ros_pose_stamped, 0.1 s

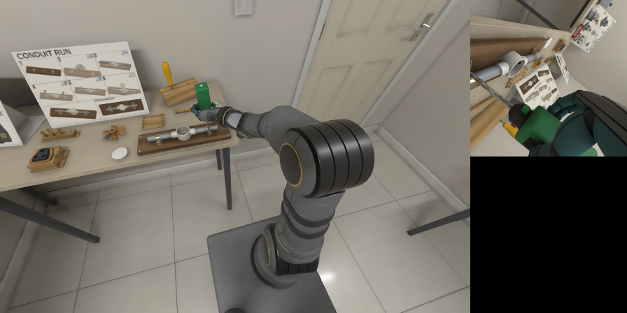R 555 99 168, 98 -1 -18, 1 100 -1, 36, tips 11 15 104, 19 63 105, 5 64 105. Base. Head -16 53. Camera 10 139 577, 58 -16 -80, -27 -96 0
pose: {position: {x: 0.5555, y: 0.0991, z: 0.1678}, orientation: {x: 0.001, y: 0.768, z: -0.007, w: 0.640}}
gripper: {position: 0.0364}
thumb: {thumb_x: 0.0109, thumb_y: 0.0147, thumb_z: 0.1045}
index: {index_x: 0.0193, index_y: 0.0635, index_z: 0.1051}
middle: {middle_x: 0.0050, middle_y: 0.0638, middle_z: 0.1051}
base: {forward: 0.0000, left: 0.0000, turn_left: 0.000}
head: {pan: -0.272, tilt: 0.923}

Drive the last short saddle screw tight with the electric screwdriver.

pose: {position: {x: 0.5551, y: 0.0987, z: 0.1640}, orientation: {x: 0.000, y: 0.770, z: -0.009, w: 0.638}}
gripper: {position: 0.0216}
thumb: {thumb_x: 0.0165, thumb_y: 0.0397, thumb_z: 0.0983}
index: {index_x: 0.0191, index_y: 0.0501, index_z: 0.1022}
middle: {middle_x: 0.0046, middle_y: 0.0530, middle_z: 0.1021}
base: {forward: -0.0001, left: 0.0000, turn_left: 0.000}
head: {pan: -0.274, tilt: 0.923}
